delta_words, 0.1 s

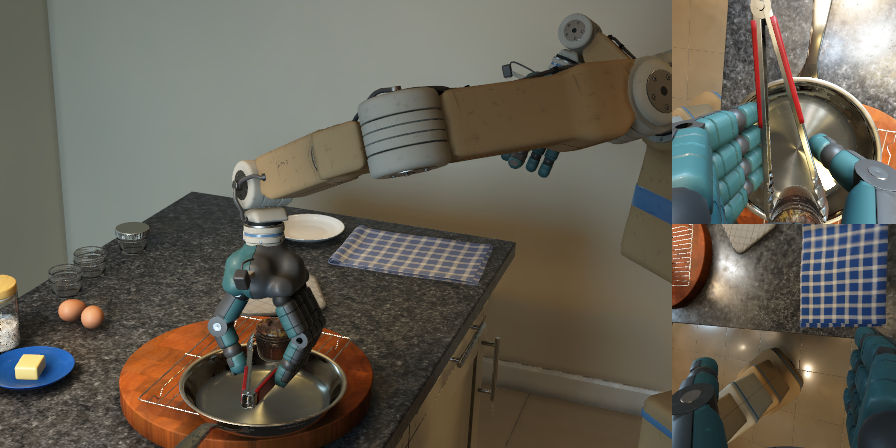R 389 627 2018, -38 91 -18, 28 30 91, 156, tips 0 -96 181, 43 93 184, 14 93 184, -14 93 184, -43 93 184. L -91 752 1384, 2 98 -20, -97 7 23, 53, tips 0 43 180, 43 -36 184, 14 -36 184, -14 -36 184, -43 -36 184. Camera 908, 1 36 93, 100 -2 0

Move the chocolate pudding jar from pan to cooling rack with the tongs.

R right 0 tipaway 0 L right 3 up 18 away 16 ccw 5 close 15t500475494i500512498m500512498r500512498l500512498
